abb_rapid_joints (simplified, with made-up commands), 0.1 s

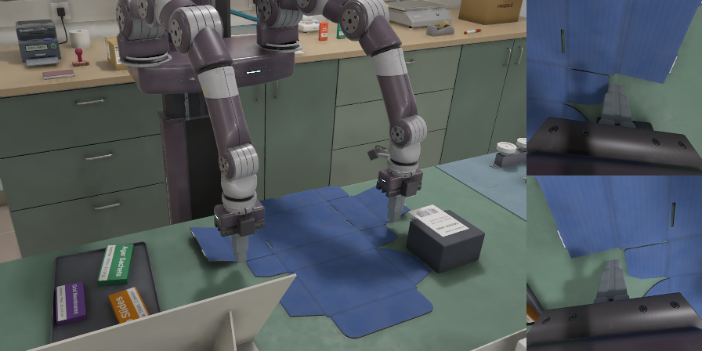R joints -9 72 17 63 -1 28 9, 527 -117 39, 0 -1 -100, -1 100 -1, 0. L joints 12 72 18 60 0 31 -12, 524 289 39, -1 0 -100, 0 100 0, 0. Torso joints 822. Base. Camera 1343 -424 689, -81 36 -46, 40 92 1
T_ROB_R: MoveAbsJ [-8.9,71.7,16.6,63.3,-0.6,28.4,9.1], v10, fine, tool0;
T_ROB_R: g_MoveTo 0.0;
T_ROB_L: MoveAbsJ [12.1,71.8,17.9,60.4,-0.2,30.5,-12.0], v10, fine, tool0;
T_ROB_L: g_MoveTo 0.0;
Set_torso [822.3];
Set_base [0.0,0.0,0.0];

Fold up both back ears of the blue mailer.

T_ROB_R: MoveAbsJ [-8.9,73.0,16.1,61.8,-0.5,28.5,8.9], v100, fine, tool0;
T_ROB_R: g_MoveTo 0.5;
T_ROB_L: MoveAbsJ [11.9,73.6,17.1,58.6,0.2,30.9,-12.1], v100, fine, tool0;
T_ROB_L: g_MoveTo 0.3;
Set_base [-0.1,0.0,0.0];
